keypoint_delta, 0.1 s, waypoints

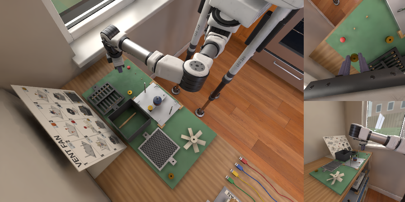R -156 728 500, -1 100 0, 31 0 -95, 24. Base. Camera 1625, 2 92 40, 100 -2 0

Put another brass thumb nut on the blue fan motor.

R588461448497500468506500533 B500500500
